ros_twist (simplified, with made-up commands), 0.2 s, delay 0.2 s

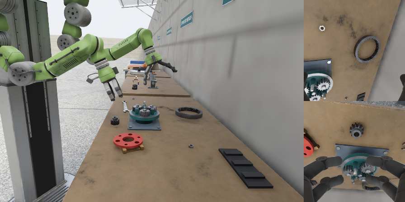R 471 47 128, 36 23 -91, -61 79 -4, 38, tips 19 -27 131, 18 27 131, -18 27 131, -18 -27 131. L 543 352 193, 41 13 -91, 73 54 41, 126, tips 19 93 134, 18 -93 134, -18 -93 134, -18 93 134. Base. Camera 975 -631 346, -42 87 -26, 89 45 5

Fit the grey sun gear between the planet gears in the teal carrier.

right_twist: {linear: {x: -0.004, y: 0.000, z: -0.120}, angular: {x: 0.09, y: 0.03, z: 0.04}}
right_gripper: {position: 0.037}
right_thumb: {thumb_x: 0.000, thumb_y: 0.000, thumb_z: 0.000}
right_index: {index_x: 0.000, index_y: 0.000, index_z: 0.000}
right_middle: {middle_x: 0.000, middle_y: 0.000, middle_z: 0.000}
right_ring: {ring_x: 0.000, ring_y: 0.000, ring_z: 0.000}
left_twist: {linear: {x: -0.002, y: -0.001, z: 0.002}, angular: {x: 0.00, y: 0.00, z: 0.00}}
left_gripper: {position: 0.126}
left_thumb: {thumb_x: 0.000, thumb_y: 0.000, thumb_z: 0.000}
left_index: {index_x: 0.000, index_y: 0.000, index_z: 0.000}
left_middle: {middle_x: 0.000, middle_y: 0.000, middle_z: 0.000}
left_ring: {ring_x: 0.000, ring_y: 0.000, ring_z: 0.000}
cmd_vel: {linear: {x: 0.000, y: 0.000}, angular: {z: 0.00}}
